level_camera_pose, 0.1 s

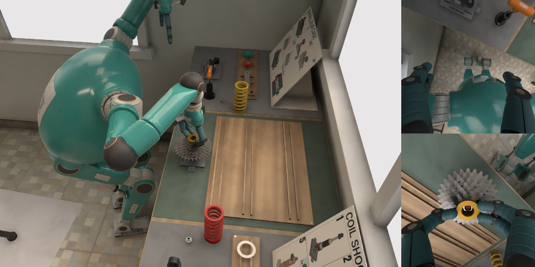R -28 865 860, 0 100 0, -58 0 81, 32, tips 0 -26 129, 12 23 130, -12 23 131. L -138 707 1327, 0 100 0, 22 0 -98, 126, tips 0 75 145, 12 -74 147, -12 -74 147. Base. Camera 958, 0 70 72, 100 0 0
R493716465500600500442500581032t500500500i500500500m500500500 L465677582500600500522500402126t500500500i500500500m500500500 B500500500

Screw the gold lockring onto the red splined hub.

R493717465500600500489500599017t500508497i500492497m500491497
